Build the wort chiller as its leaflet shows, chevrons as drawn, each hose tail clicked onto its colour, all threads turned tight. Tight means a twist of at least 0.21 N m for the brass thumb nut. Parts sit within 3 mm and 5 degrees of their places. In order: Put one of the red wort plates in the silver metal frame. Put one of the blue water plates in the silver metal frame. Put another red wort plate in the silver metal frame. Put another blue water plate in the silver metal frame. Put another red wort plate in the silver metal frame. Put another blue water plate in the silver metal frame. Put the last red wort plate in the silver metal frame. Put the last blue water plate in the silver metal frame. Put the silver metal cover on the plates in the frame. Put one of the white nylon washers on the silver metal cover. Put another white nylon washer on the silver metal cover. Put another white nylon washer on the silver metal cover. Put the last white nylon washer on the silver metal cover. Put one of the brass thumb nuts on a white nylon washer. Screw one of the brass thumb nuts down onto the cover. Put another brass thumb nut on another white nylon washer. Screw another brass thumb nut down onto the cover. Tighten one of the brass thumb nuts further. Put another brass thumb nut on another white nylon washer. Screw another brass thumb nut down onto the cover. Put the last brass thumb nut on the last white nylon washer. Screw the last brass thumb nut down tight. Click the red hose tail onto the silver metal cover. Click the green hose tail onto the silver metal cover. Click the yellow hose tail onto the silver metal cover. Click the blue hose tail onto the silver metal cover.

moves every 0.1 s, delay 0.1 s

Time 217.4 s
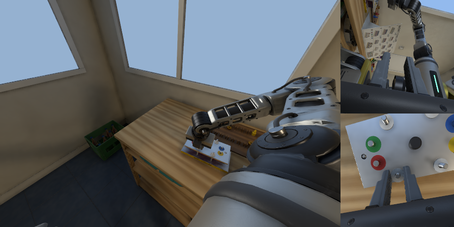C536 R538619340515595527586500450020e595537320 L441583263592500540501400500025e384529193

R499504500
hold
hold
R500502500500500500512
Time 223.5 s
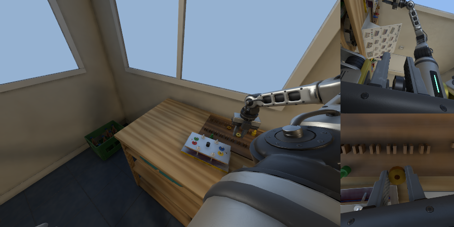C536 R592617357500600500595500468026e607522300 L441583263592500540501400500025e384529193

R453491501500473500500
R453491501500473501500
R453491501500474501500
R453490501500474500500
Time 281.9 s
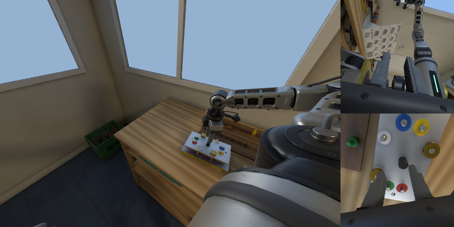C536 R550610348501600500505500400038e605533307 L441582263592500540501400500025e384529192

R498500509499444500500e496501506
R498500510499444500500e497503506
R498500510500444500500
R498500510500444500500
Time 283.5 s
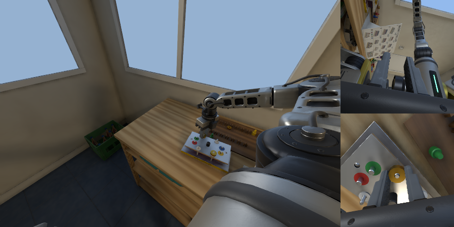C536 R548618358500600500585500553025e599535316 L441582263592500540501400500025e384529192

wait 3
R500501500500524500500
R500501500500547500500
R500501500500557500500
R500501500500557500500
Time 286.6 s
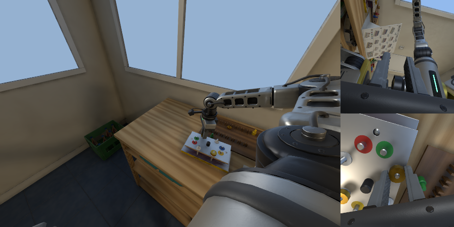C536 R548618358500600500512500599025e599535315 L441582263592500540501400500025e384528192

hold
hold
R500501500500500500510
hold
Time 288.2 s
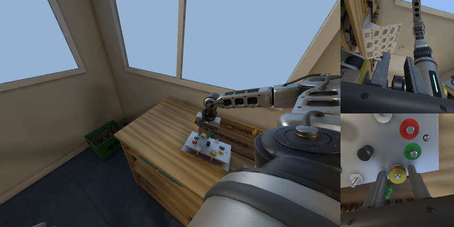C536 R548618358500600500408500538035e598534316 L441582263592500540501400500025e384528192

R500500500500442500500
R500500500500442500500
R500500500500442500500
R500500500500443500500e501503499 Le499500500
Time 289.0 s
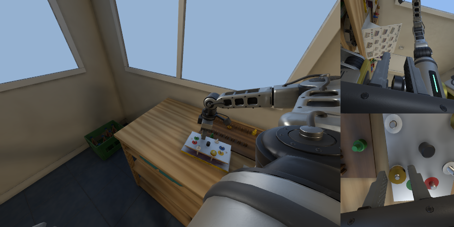C536 R548618358500600500475500403035e598535316 L441582263592500540501400500025e384528192

R500500499499442500500
R500500500499442500500
R500500500500442500500
R500500500500442500500
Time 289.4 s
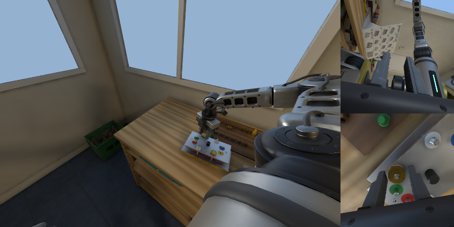C536 R548618358500600500557500418035e598534316 L441582263592500540501400500025e384528192

R500500500500446500500
R500500500500466500500
R500500500500487500465
hold
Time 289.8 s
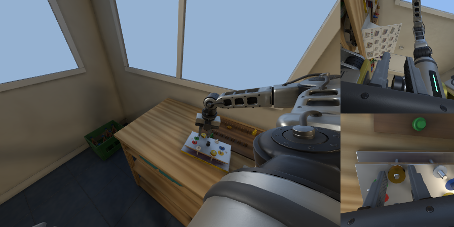C536 R548618358500600500597500475035e598534316 L441582263592500540501400500025e384528192

hold
hold
R501500500500505500500
R501500500500525500500
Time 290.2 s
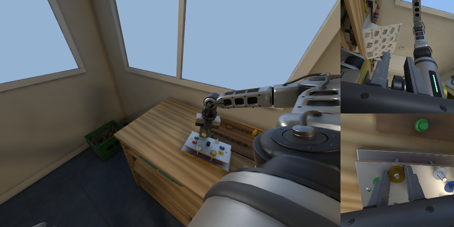C536 R548618358500600500597500477025e598534316 L441582263592500540501400500025e384528192

R501500500500546500500
R501501500500556500500
R501501500500559500500
R501501500500559500500
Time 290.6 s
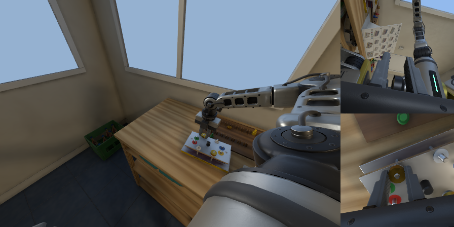C536 R548618358500600500571500430025e598534316 L441582263592500540501400500025e384528192

R501501500500559500500e501504499 Le499500500
R501501500500559500500
R501501500500560500500
R501501500500560500500
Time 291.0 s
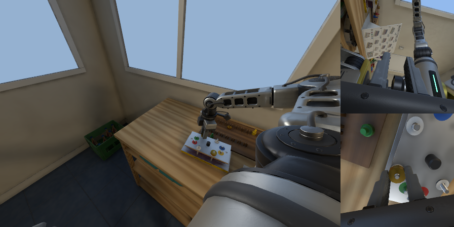C536 R548618358500600500494500400025e598535316 L441582263592500540501400500025e384528192

R501501499500559500500
R501501499500559500500
R501501499500559500500
R501501499500559500500
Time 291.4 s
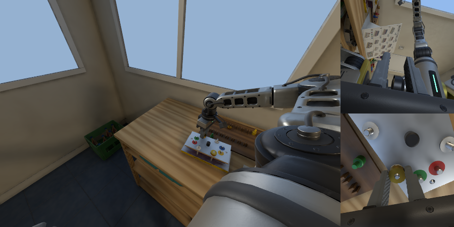C536 R548618358500600500420500440025e598534316 L441582263592500540501400500025e384528192

R501501499500560500500
R501501499500560500500
R501501499500560500500
R501501499500559500500
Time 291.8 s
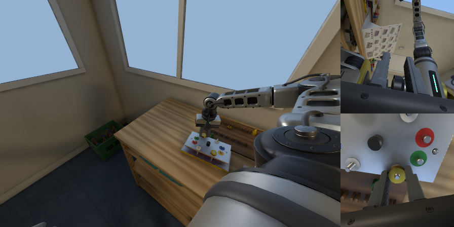C536 R548618358500600500402500521025e598534316 L441582263592500540501400500025e384528192

R501500500500556500500
R501500500499536500500
R501500500499514500500
hold
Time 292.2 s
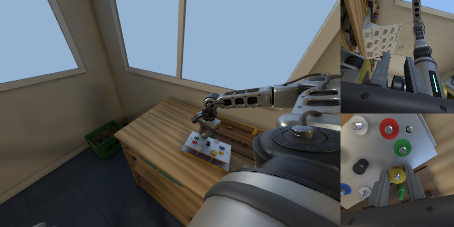C536 R548618358500600500441500581026e598534316 L441582263592500540501400500025e384528192

R500500499500500499500
hold
hold
R500500499500519500500
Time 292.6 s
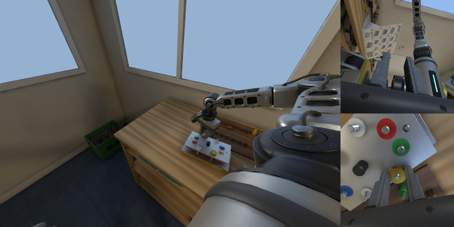C536 R548618358500600500443500582025e598534316 L441582263592500540501400500025e384528192

R500500499500538500500
R501500500500548500500
R501501500500549500500
R501501500500549500500
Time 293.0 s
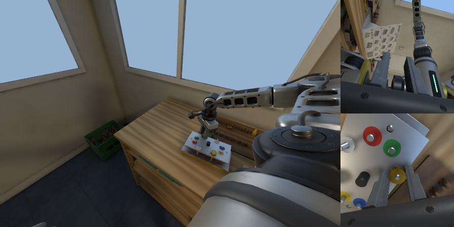C536 R548618358500600500483500598028e598534316 L441582263592500540501400500025e384528192

R500500499500545500500
R500500500500528500500
hold
R500500500500503500500
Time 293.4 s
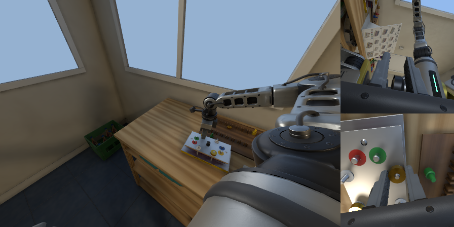C536 R548618358501600500540500592027e598534316 L441582263592500540501400500025e384528192

hold
hold
R500500500500501500512
hold
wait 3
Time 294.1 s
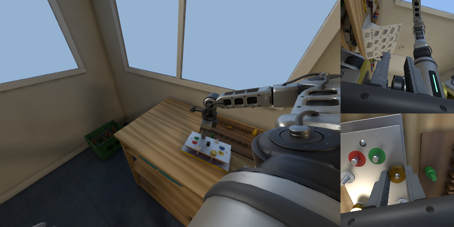C536 R548618358501600500541500591027e598534316 L441582263592500540501400500025e384528192

hold
R500499500
R500493500
R501486501500497500506
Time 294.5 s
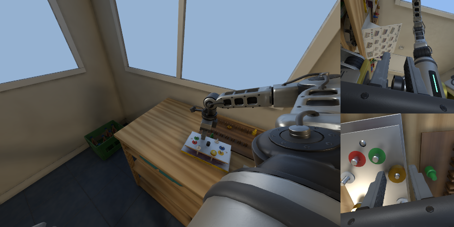C536 R548618358501600500542500591038e598534316 L441582263592500540501400500025e384528192

R507483505500482500500
R514483508500467500500
R518488511499456500500
R520496512499451500500
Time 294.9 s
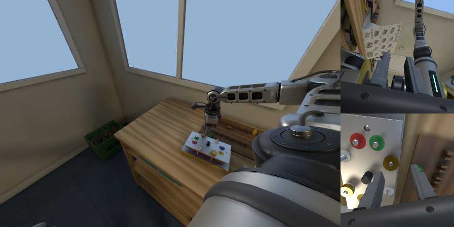C536 R551612360501600500518500598044e600532313 L441582263592500540501400500025e384528192

R521501513500448500500e504501496
R522502512500448500500
R521503512500448500500
R521505512500448500500
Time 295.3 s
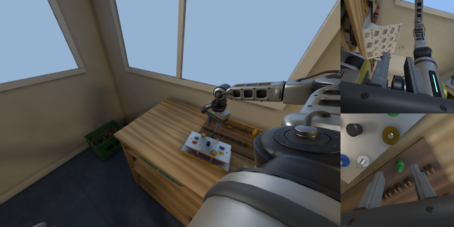C536 R561611366500600500439501579044e601531312 L441582263592500540501400500025e384528192

R521505513500448500500
R522505513500448500500
R521506513500447500500
R521506512500447500500
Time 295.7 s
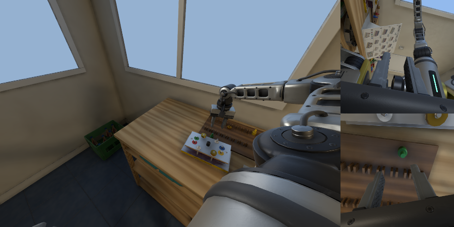C536 R570613371500600500401500514044e601531312 L441582263592500540501400500025e384528192

R521506512500448500500
R521506512500448500500
R521506512500448500500
R522506513500448500500
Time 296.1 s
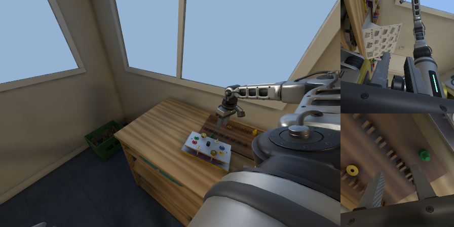C536 R579616376500600500419500441044e600532314 L441582263592500540501400500025e384528192

R521506513500448500500
R521506512500448500500
R521505512500447500500
R521505512500447500500
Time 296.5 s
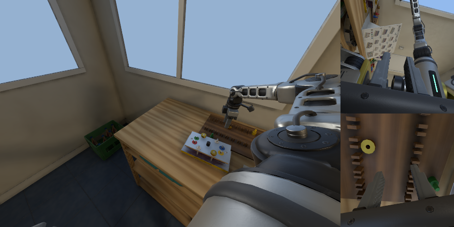C536 R589619382500600499482499402044e598534316 L441582263592500540501400500025e384528192

R521506513501448500500
R521506512500449500500
R519505511500453499500
R516504510500459500500
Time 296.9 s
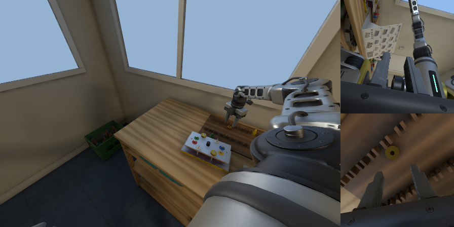C536 R598621387500600500555500416044e594538320 L441582263592500540501400500025e384528192

R512503507500471500500
R507502504500482500500
R503501502500491500500
hold
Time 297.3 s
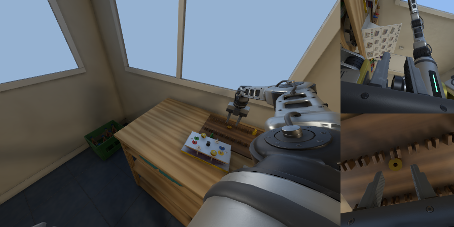C536 R602622389500600500582500443044e591541323 L441582263592500540501400500025e384528192

hold
hold
R500500500
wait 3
R498504500501500500494
R497510500
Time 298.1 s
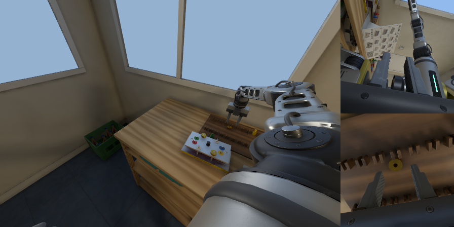C536 R602622390500600500582500443043e591541323 L441582263592500540501400500025e384528192

R498517500
R499522500
R499521501
R500517500
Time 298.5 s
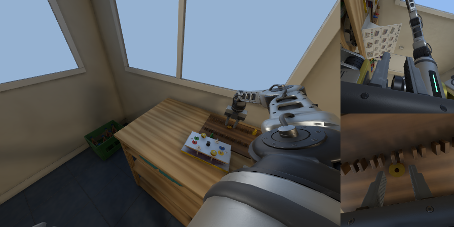C536 R601630390500600500582500443038e589544325 L441582263592500540501400500025e384528192

R500510500
R500505500
hold
hold
